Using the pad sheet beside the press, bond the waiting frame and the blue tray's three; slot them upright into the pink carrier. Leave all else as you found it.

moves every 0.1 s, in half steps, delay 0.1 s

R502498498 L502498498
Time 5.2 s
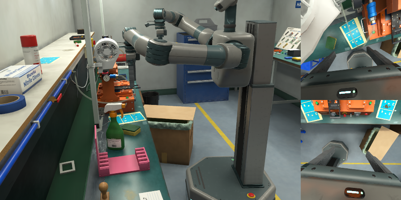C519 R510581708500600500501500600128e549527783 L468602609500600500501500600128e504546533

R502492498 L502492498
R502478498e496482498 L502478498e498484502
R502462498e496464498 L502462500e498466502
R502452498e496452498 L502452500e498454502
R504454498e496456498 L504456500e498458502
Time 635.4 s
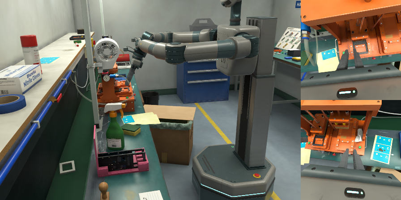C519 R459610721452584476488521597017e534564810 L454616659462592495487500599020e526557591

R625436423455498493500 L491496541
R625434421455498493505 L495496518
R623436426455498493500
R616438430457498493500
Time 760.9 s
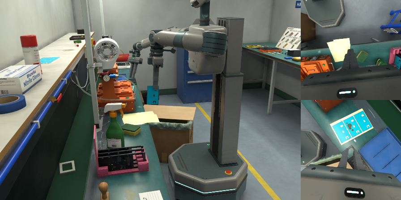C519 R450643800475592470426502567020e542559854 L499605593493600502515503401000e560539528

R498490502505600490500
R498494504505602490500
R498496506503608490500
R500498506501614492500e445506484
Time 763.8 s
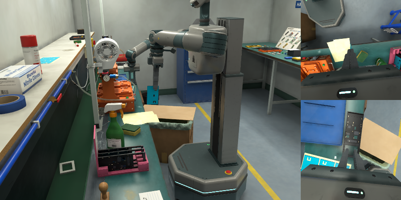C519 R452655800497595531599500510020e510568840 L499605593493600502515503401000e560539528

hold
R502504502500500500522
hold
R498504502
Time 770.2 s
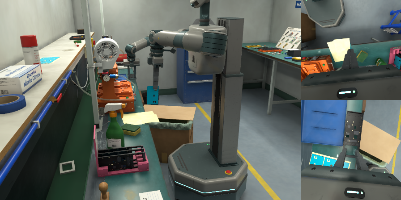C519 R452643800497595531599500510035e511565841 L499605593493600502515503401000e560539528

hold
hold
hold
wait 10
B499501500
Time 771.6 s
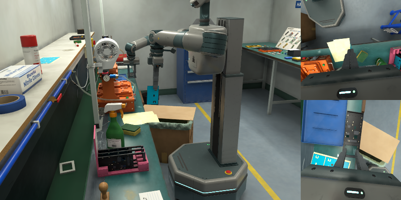C519 R452641800497595531599500510035e511564841 L499605593493600502515503401000e560539528

B498501500
B496501500
B495502500
B494502499
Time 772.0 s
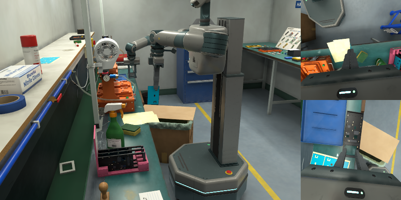C519 R453641800497595531599500510035e512564841 L500605592493600502515503401000e561539528

B494503499
B493503500
B492503500
B491503499
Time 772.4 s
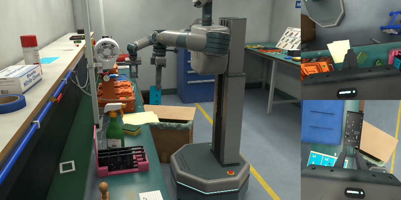C519 R456641799497595531600500510035e515564840 L503605592493600502515503401000e564539527

B491504499
B490504499
B490504499
B490503499
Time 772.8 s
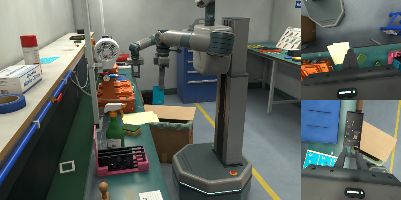C519 R461641799497595531600500510035e520564840 L507605591493600502515503401000e568539527

B490503500
B490504500
B491504499
B492503499
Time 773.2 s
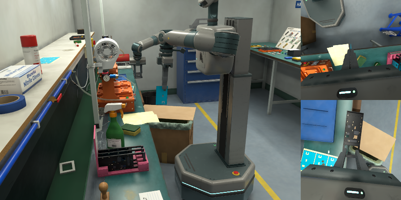C519 R466641798497595531600500509035e525564839 L511605590493600502515503401000e572539526

B492503500
B492503500
B493503499
B495502499
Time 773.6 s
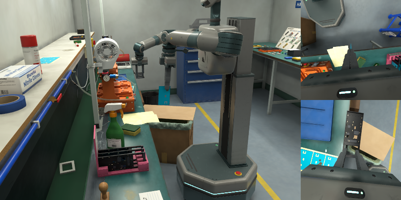C519 R469641797497595531600500509035e528564838 L515605590493600502514503401000e575539525

B496502500
B497501500
B497501500
hold
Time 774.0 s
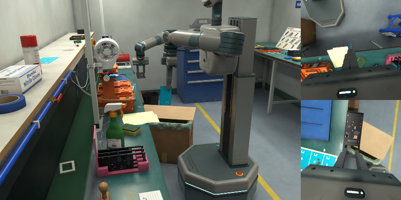C519 R471641797497595531600500509035e531564838 L516605589493600502514503401000e577539524

hold
B499500500
B498501500
B497501499
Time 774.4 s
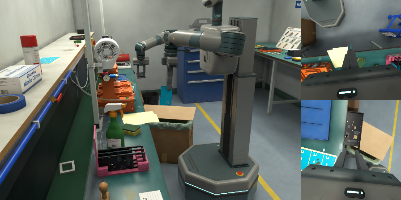C519 R472641797497595531600500509035e531564838 L517605589493600502514503401000e578539524

B495502499
B494502500
B493503500
B493503499
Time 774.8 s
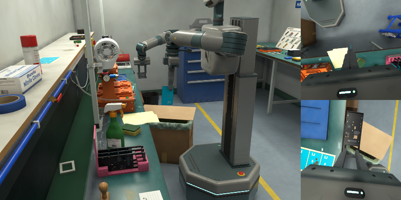C519 R474641797497595531600500509035e534564837 L519605589493600502514503401000e579539524

B492503499
B492503500
B491504500
B490504499
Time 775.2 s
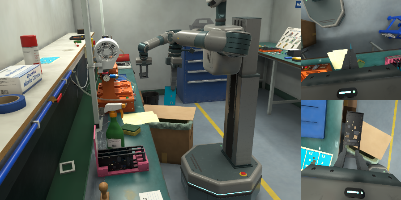C519 R478641796497595531600500509035e537564837 L522605588493600502514503401000e583539523

B490504499
B490504499
B490504499
B490503499
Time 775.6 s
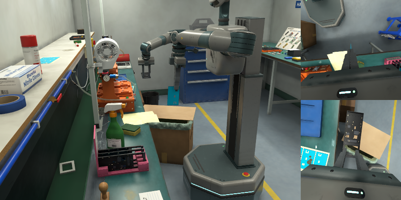C519 R483641795497595531600500509035e542564836 L527605587493600502514503401000e587539522

B491503500
B491503500
B491504499
B492503499
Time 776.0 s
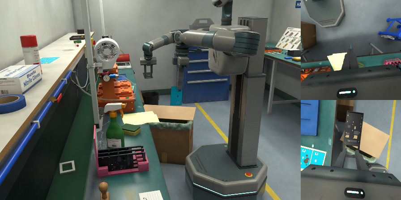C519 R487641794498595531600500508035e546564835 L531605586493600502514503401000e591539521

B493503500
B494502500
B494502499
B495502499
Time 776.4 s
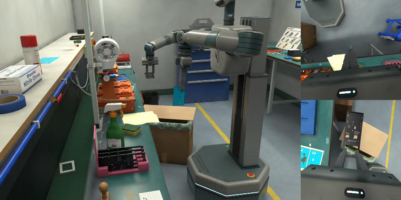C519 R490641794498595531600500508035e550564834 L534605586493600502513503401000e594539520

B497502500
B498501500
hold
B496501500
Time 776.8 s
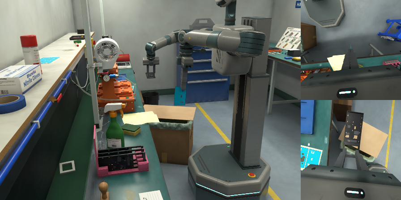C519 R492641794498595531600500508035e552564834 L535605585493600502513503401000e595539520

B488504500
B482507499
B486506499
hold
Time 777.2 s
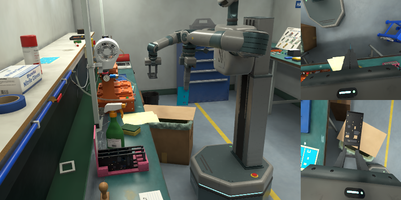C519 R498641793498595531600500508035e557564833 L540605585493600502513503401000e600539519

hold
hold
hold
hold
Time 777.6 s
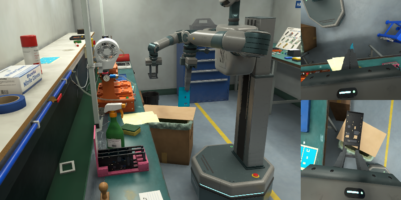C519 R497642792498595531600499508035e558564832 L540605584494600502513503401000e600539519

hold
hold
hold
hold
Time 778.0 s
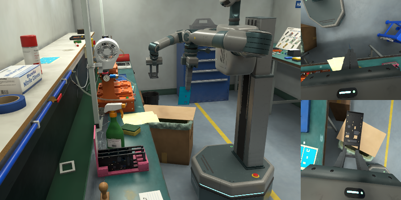C519 R498641792498595531600500508035e558564833 L541605584493600502513503401000e601539519

hold
hold
hold
R501484486496500500500
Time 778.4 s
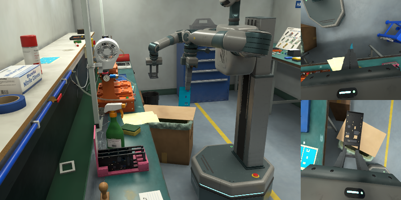C519 R498641792498595531600500508035e558564833 L541605584493600502513503401000e601539519

R502468470492500499500
R502442444486498499500
R505420423480498497500
R504406408476498498500
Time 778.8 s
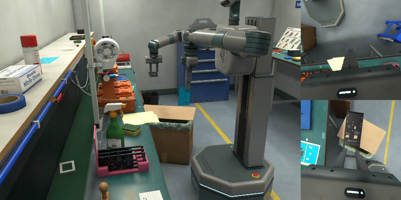C519 R498636787498597526600500508035e557563832 L540605584493600502513503401000e601539519

R505400399472498498500
R505402397466498496500
R505406397460498495500 L500498502
R505420401456498495500e490478495 L491496519
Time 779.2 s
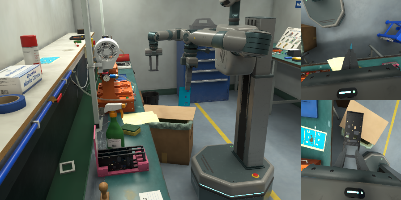C519 R498621771499599510600500509035e554560830 L540605584493600502513503401000e601539519

R504432408454498495500 L479492540
R504446416452498495500 L462488567500500498500
R503454424449500493500 L448486590
R503462430449500493500 L437482608e368448569
